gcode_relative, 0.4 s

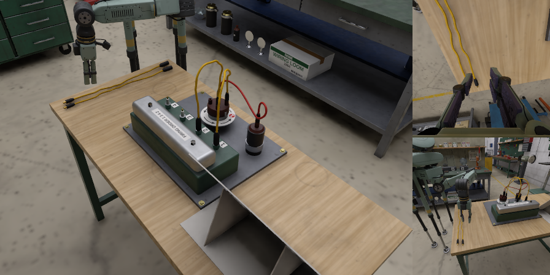R 653 -281 133, 3 -14 -99, 97 26 0, 36. Base. Camera 1867 -32 864, -73 13 -67, 17 99 1

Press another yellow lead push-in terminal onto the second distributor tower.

G91 G1 X0.7 Y-73.7 Z-29.6 A-5.8 B-1.8 C8.9 S35.8
